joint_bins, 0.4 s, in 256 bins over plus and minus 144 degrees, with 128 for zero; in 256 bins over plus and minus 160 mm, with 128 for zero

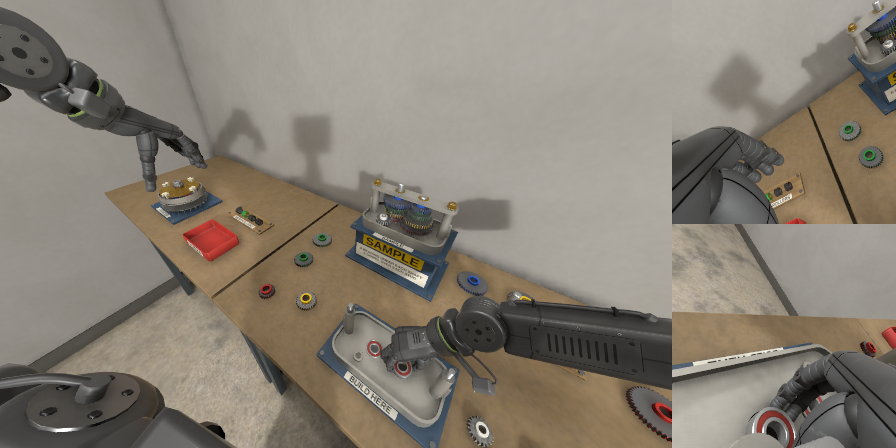R joints 95 35 -121 117 108 -31 -42, 359 -22 43, 0 0 -100, -28 96 0, 34, tips 12 14 104, 20 61 106, 5 61 105, -8 35 48, -18 35 43. L joints 41 123 -18 112 118 -67 10, 364 438 395, 0 0 -100, -100 0 0, 81, tips 13 10 103, 18 -89 104, 3 -90 105, -11 -90 102, -24 -88 86. Torso joints 768. Base. Camera 132 35 571, 73 30 -62, 39 -92 0

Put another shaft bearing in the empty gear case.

129 128 129 129 128 127 128 126 128 122 128 128 134 129 128 133 129 128 128 128 128 128 128 128 128 128 128 128 128 128 255 128 128 128 128 128 128 128 128 128 128 128 128 128 128 128 128 128 128 128
